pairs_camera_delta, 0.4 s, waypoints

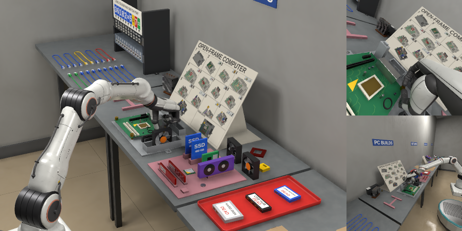R -33 58 2390, 11 86 50, 71 -42 57, 0, tips 21 49 155, 28 78 156, 9 63 99, -14 58 89, -31 58 80. Base. Camera 1888, 0 -91 -42

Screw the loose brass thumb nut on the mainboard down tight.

position x=-1 y=+0 z=+1 rotation rx=+0.1 ry=+0.0 rz=-0.1 grip=+7 thumb thumb_x=+4 thumb_y=-6 thumb_z=-1 index index_x=-2 index_y=+6 index_z=+0 middle middle_x=+0 middle_y=+0 middle_z=-1 ring ring_x=+0 ring_y=+0 ring_z=-1 little little_x=+1 little_y=+0 little_z=-1 | base forward=+0 left=+0 turn_left=+0.0
